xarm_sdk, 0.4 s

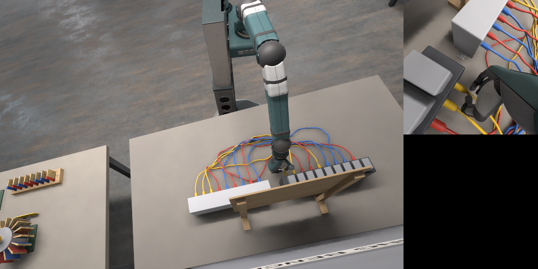R 195 -617 861, 62 -9 -78, -78 -12 -61, 7, tips 17 32 106, 18 63 108, 6 43 73. Base. Camera 3 -947 2004, -18 43 -89, 98 3 -18
arm.set_servo_cartesian([195.0, -616.5, 861.1, -142.0, -8.2, -87.5])
arm.set_gripper_position(58)
arm.move_thumb(17.5, 31.7, 106.1)
arm.move_index(17.7, 63.0, 107.6)
arm.move_middle(6.3, 43.4, 73.3)
base.move(0.0, 0.0, 0.0)

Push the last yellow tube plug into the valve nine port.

arm.set_servo_cartesian([182.9, -609.8, 883.0, -142.0, -8.2, -88.5])
arm.set_gripper_position(50)
arm.move_thumb(17.4, 32.6, 106.2)
arm.move_index(17.5, 62.6, 107.6)
arm.move_middle(6.0, 43.6, 74.6)
